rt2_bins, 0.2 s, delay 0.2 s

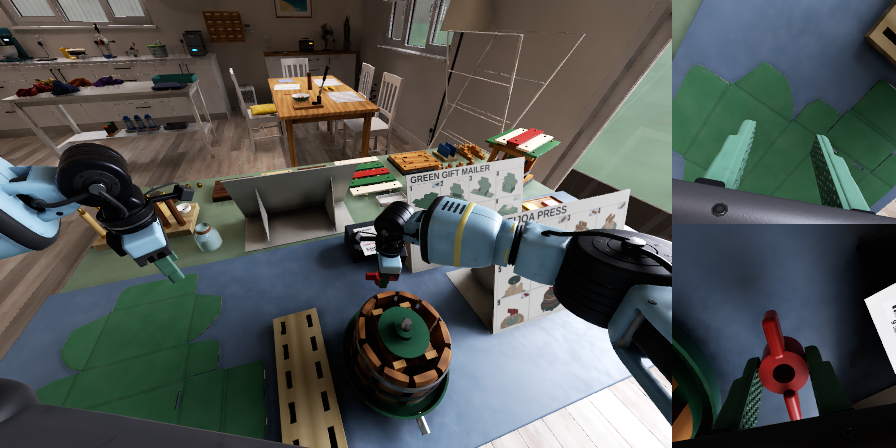R 561 -75 55, 0 -1 -100, 100 7 0, 37. L 419 369 221, 1 0 -100, -70 -72 0, 50. Base. Camera 184 10 587, 73 9 -67, 12 -99 0

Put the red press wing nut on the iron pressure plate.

0 110 126 164 128 128 136 200 128 128 128 128 128 128 139 128 128 128
